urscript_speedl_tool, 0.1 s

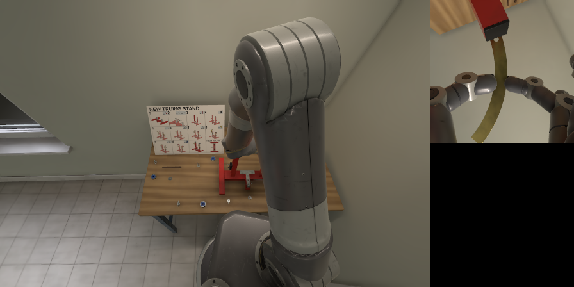R 298 656 410, 82 51 26, -2 -44 90, 9, tips 0 -19 159, 30 98 175, 0 13 160, -30 94 176. Base. Camera 981, 0 83 55, 100 0 0

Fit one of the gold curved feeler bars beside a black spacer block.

speedl(in_tool([0.000, 0.204, -0.098, 0.02, -0.11, 0.03]), a=5)
rq_move(255)
set_thumb([0.000, 0.000, 0.000])
set_index([0.000, -0.011, 0.003])
set_middle([0.000, -0.012, -0.010])
set_ring([0.000, 0.000, 0.000])
set_base([0.000, 0.000, 0.00])
